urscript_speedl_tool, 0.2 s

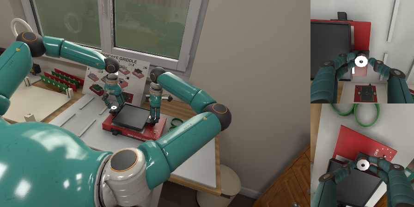R 45 529 645, 0 100 0, 18 0 -98, 31, tips 0 -24 145, 12 23 147, -12 23 147. L -164 530 704, 0 100 0, -96 0 29, 30, tips 0 24 145, 12 -24 146, -12 -23 147. Base. Camera 636, 6 56 82, 99 -11 0

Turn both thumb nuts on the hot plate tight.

speedl(in_tool([-0.002, 0.000, -0.001, 0.00, 0.00, 0.00]), a=5) # right
rq_move(197) # right
set_thumb([0.000, 0.008, 0.004]) # right
set_index([0.000, -0.008, 0.001]) # right
set_middle([0.000, -0.013, 0.000]) # right
speedl(in_tool([0.000, 0.000, 0.000, 0.00, 0.00, 0.00]), a=5) # left
rq_move(198) # left
set_thumb([0.000, -0.012, 0.000]) # left
set_index([0.000, 0.010, 0.000]) # left
set_middle([0.000, 0.013, 0.000]) # left
set_base([0.000, 0.000, 0.00])
